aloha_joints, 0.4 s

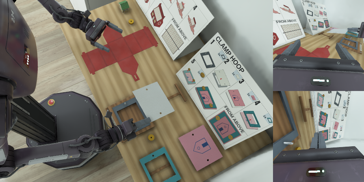R joints -24 12 -4 94 -10 10 96, 490 -183 93, 93 29 -21, 20 6 98, 1. L joints -20 56 -42 94 27 35 -138, 399 219 113, 79 -61 -7, -61 -79 3, 110. Torso joints 840. Base. Camera 381 -424 1134, 8 34 -94, 99 -16 2
[-0.349, 0.977, -0.725, 1.640, 0.473, 0.607, -2.405, 1.00, -0.418, 0.210, -0.078, 1.649, -0.174, 0.169, 1.668, 0.01, 0.840, 0.000, 0.000, 0.000]

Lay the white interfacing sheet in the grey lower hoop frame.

[-0.348, 0.978, -0.724, 1.642, 0.471, 0.604, -2.405, 1.00, -0.647, 0.238, -0.027, 1.659, -0.156, 0.456, 1.660, 0.01, 0.839, 0.000, 0.000, 0.000]
